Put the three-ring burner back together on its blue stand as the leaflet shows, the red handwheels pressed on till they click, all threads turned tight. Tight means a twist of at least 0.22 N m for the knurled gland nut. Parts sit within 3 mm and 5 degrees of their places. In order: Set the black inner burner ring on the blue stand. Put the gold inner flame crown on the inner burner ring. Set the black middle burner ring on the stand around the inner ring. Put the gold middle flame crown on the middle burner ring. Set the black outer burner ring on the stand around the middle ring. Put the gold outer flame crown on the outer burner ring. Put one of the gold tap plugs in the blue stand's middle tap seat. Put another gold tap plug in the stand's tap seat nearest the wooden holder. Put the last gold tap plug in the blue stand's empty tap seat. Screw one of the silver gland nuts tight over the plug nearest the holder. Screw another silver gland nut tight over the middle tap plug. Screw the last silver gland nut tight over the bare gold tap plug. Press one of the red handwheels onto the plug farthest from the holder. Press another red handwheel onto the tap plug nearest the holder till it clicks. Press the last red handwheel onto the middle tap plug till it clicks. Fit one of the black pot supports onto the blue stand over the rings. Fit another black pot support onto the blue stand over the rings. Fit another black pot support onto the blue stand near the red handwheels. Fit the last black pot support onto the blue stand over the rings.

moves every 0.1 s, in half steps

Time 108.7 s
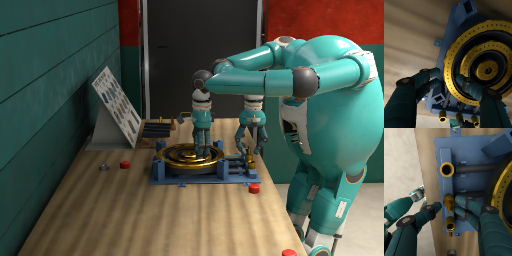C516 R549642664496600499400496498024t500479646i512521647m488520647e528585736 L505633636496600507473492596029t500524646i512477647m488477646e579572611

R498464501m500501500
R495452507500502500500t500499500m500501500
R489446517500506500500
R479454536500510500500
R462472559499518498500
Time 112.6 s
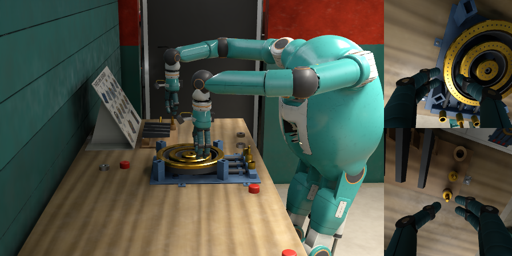C516 R477637780500600500464500593026t500478646i512521647m488521646e533574829 L505633636496600507473492596029t500524646i512477647m488477646e579572611

R504522495t500504500i500495500m500496500
R504528495t500505500m500495500
R504530498t500505500i500494500
R502530499t500505500i500494500m500495500
R500526500t500505500i500494500m500495500
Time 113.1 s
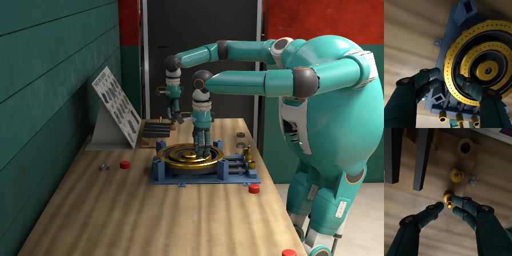C516 R478644779500600500464500593013t500484646i512514647m488515647e533577829 L505633636496600507473492596029t500524646i512477647m488477646e579572611

R500518500t500505500i500494500m500495500
R500510500t500505500i500494500m500495500
Rt500505500i500499499m500495500
Rt500501500i500500499m500495500
Rm500495500
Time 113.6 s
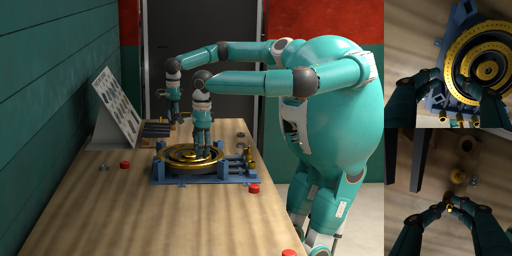C516 R478646779500600500464500593004t500489646i512512647m488509647e533578828 L505633636496600507473492596029t500524646i512477647m488477646e579572611

Rt500502499i500498499m500499500
Rt500505498i500495499m500499499
Rt500506498m500499499
hold
Ri500495498
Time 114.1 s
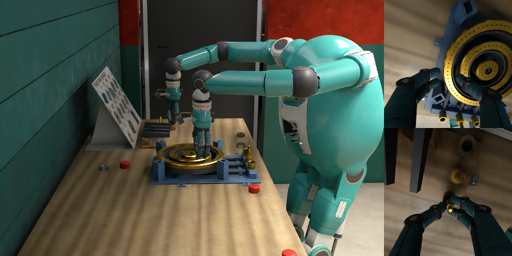C516 R478646779500600500464500593001t500491645i512512647m488506646e533578828 L505633636496600507473492596029t500524646i512477647m488477646e579572611

hold
R500496500
R500488500
R499470498499498503500
R503454496499494503500
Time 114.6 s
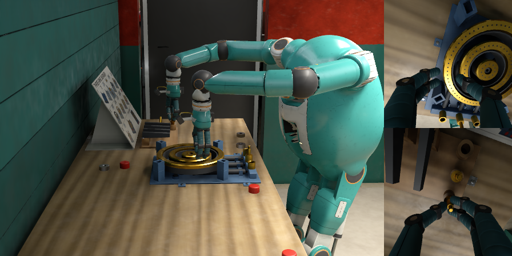C516 R478643779500600500463500593001t500491645i512512647m488506646e533577829 L505633636496600507473492596029t500524646i512477647m488477646e579572611

R510444485500486500500
R521444471501480497500
R534458450500476500500
R548478433500472500500e488492486
R557492421500472500500e483500477
